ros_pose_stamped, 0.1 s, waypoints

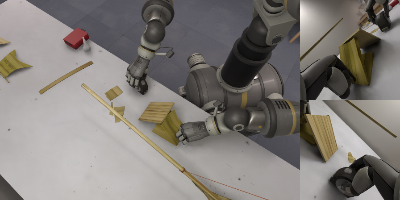R 546 117 799, 4 4 -100, 71 71 5, 26, tips 13 20 104, 18 59 105, 3 58 105, -10 57 102, -23 56 92. L 428 339 768, 34 -1 -94, -94 2 -34, 0, tips 18 -37 67, 16 -33 101, 5 -36 62, -8 -33 55, -18 -32 50. Camera 578 566 1466, -8 -48 -87, -99 14 1
right_pose: {position: {x: 0.5460, y: 0.1166, z: 0.7989}, orientation: {x: 0.383, y: 0.923, z: 0.024, w: 0.009}}
right_gripper: {position: 0.0261}
right_thumb: {thumb_x: 0.0131, thumb_y: 0.0196, thumb_z: 0.1044}
right_index: {index_x: 0.0181, index_y: 0.0587, index_z: 0.1052}
right_middle: {middle_x: 0.0035, middle_y: 0.0579, middle_z: 0.1053}
right_ring: {ring_x: -0.0104, ring_y: 0.0572, ring_z: 0.1020}
right_little: {little_x: -0.0228, little_y: 0.0564, little_z: 0.0918}
left_pose: {position: {x: 0.4282, y: 0.3387, z: 0.7679}, orientation: {x: -0.690, y: 0.702, z: -0.126, w: 0.122}}
left_gripper: {position: 0.0000}
left_thumb: {thumb_x: 0.0181, thumb_y: -0.0372, thumb_z: 0.0673}
left_index: {index_x: 0.0158, index_y: -0.0334, index_z: 0.1012}
left_middle: {middle_x: 0.0052, middle_y: -0.0363, middle_z: 0.0622}
left_ring: {ring_x: -0.0084, ring_y: -0.0335, ring_z: 0.0553}
left_little: {little_x: -0.0184, little_y: -0.0322, little_z: 0.0499}

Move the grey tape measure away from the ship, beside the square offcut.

right_pose: {position: {x: 0.5461, y: 0.1176, z: 0.7939}, orientation: {x: 0.380, y: 0.925, z: 0.023, w: 0.011}}
right_gripper: {position: 0.0113}
right_thumb: {thumb_x: 0.0120, thumb_y: 0.0296, thumb_z: 0.1024}
right_index: {index_x: 0.0182, index_y: 0.0536, index_z: 0.1042}
right_middle: {middle_x: 0.0035, middle_y: 0.0549, middle_z: 0.1043}
right_ring: {ring_x: -0.0104, ring_y: 0.0563, ring_z: 0.1020}
right_little: {little_x: -0.0227, little_y: 0.0555, little_z: 0.0919}
left_pose: {position: {x: 0.4267, y: 0.3391, z: 0.7612}, orientation: {x: -0.692, y: 0.702, z: -0.122, w: 0.119}}
left_thumb: {thumb_x: 0.0184, thumb_y: -0.0375, thumb_z: 0.0677}
left_index: {index_x: 0.0148, index_y: -0.0344, index_z: 0.1022}
left_middle: {middle_x: 0.0051, middle_y: -0.0363, middle_z: 0.0621}
left_ring: {ring_x: -0.0084, ring_y: -0.0335, ring_z: 0.0552}
left_little: {little_x: -0.0183, little_y: -0.0322, little_z: 0.0498}
